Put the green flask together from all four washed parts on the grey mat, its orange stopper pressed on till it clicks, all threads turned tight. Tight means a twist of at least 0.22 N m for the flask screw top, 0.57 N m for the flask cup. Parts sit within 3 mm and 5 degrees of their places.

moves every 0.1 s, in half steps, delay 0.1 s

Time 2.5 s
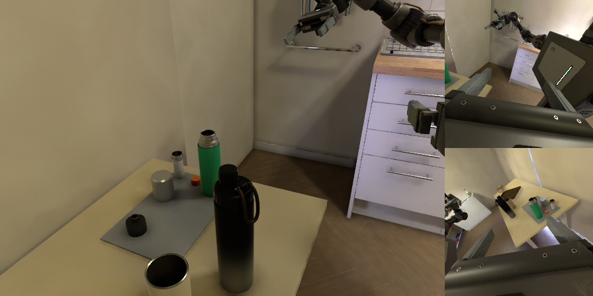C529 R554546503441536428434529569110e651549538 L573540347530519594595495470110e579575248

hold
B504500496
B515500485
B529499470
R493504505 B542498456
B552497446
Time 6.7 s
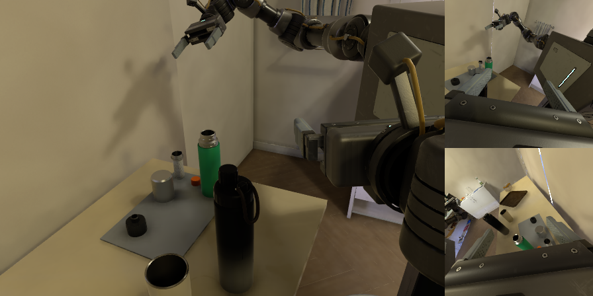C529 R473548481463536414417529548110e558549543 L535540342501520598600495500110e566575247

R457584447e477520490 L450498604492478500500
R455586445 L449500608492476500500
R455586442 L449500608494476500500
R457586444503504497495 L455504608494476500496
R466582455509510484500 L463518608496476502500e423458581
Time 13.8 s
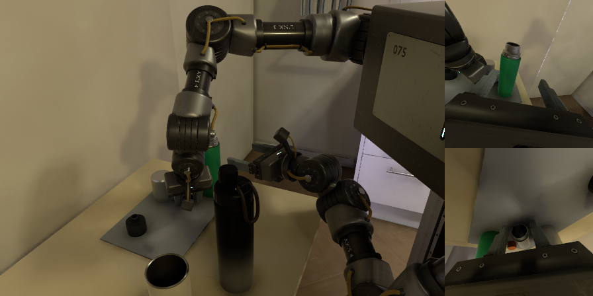C529 R469638432487590541404499472038e489531444 L506603436427514567568500574087e557619330

R500500500500500500469
hold
R500498500
R500490500
R501478499
R500460497
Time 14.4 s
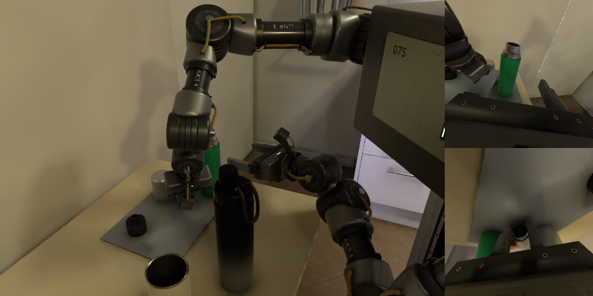C529 R469637432487590541404499472031e489531444 L506603436427514567568500574087e557619330

R501444496499500499500
R500432494492502500500
R498422493480506504500
R495410490463510507500
R494400486447514508500
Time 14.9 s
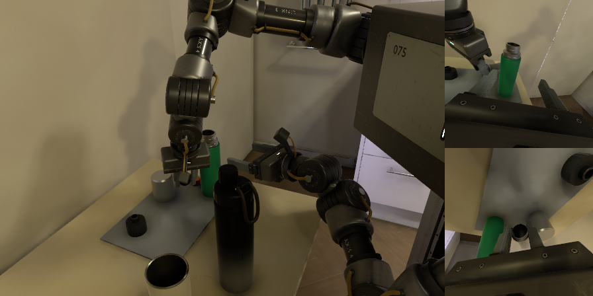C529 R469619430486594532403495474031e490518451 L506603436427514567568500574087e557619330

R495394487435518508500
R495388490429518506500e563464680
R500388497429518503500e575486675
R506384503429518500500e586510669
R512386511429516497500e594530655
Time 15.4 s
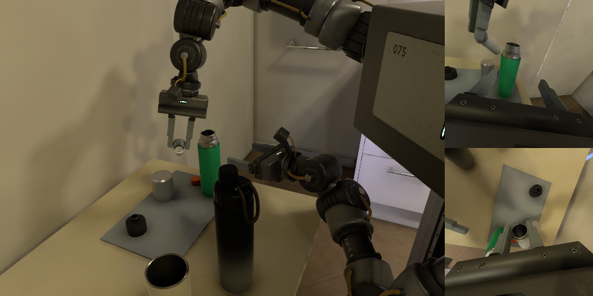C529 R468590428481595476402480499031e504506493 L506603436427514567568500574087e557619330

R513388518430514496500
R521396525432514494500
R530414533436512493500
R546450545444508492500
R557482553453506492500
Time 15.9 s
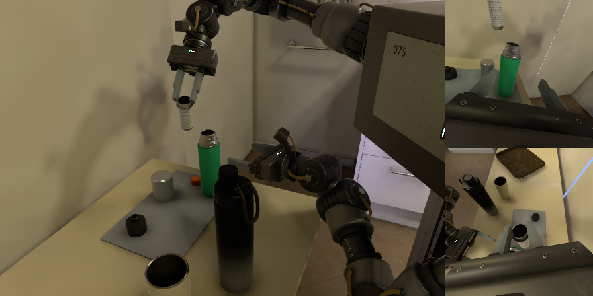C529 R474564434478567429403490521031e529518528 L506603436427514567568500574087e557619330

R553508549464504494500
R541522538476502494500
R522526520487500496500
R507520507
R500510500
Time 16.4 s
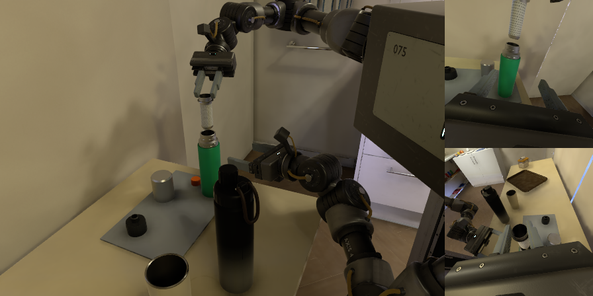C529 R484567444479549415403500525031e551534542 L506603436427514567568500574087e557619330

hold
R501502499
hold
hold
R500502500
R500506500
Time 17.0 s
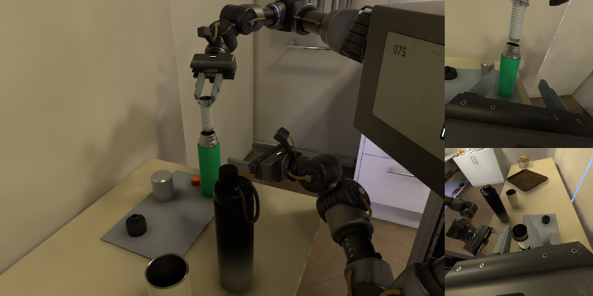C529 R484568444479549416403500525031e551534542 L506603436427514567568500574087e557619330

R500516500
R500528500
R500538500
R500548500
R500550500
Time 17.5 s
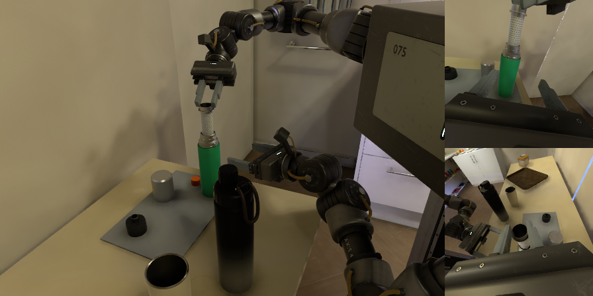C529 R484574444479549415403500524031e551535542 L506603436427514567568500574087e557619330

R500550500
R500544500
R501538499
R501528499
R501522501
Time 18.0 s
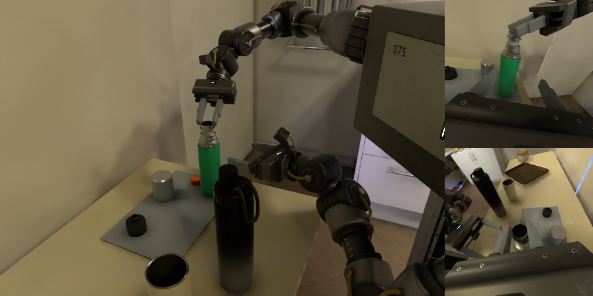C529 R484586444479549415403500525031e549538541 L506603436427514567568500574087e557619330

R500512500
R500506500
R500504500
hold
hold
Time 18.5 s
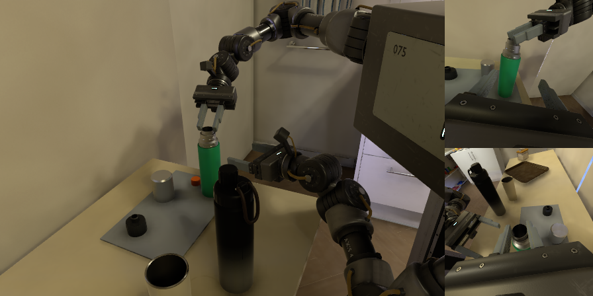C529 R484589444479549415403500525031e549538541 L506603436427514567568500574087e557619330

R500502500
R500502500500500500521
hold
hold
hold
hold
